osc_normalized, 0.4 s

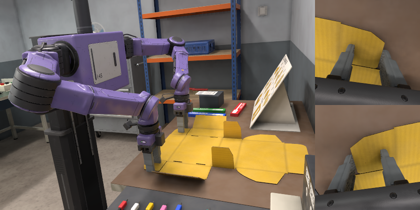R 374 -170 15, 0 6 -100, 0 100 6, 46. L 374 165 15, 0 -6 -100, 0 100 -6, 46. Base. Camera 729 -882 443, -39 88 -27, 92 38 -9

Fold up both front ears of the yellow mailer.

[-0.002, 0.018, 0.101, 0.000, 0.000, 0.000, 0.07, 0.003, -0.018, 0.100, 0.000, 0.000, 0.000, 0.07, 0.000, 0.000, 0.000]
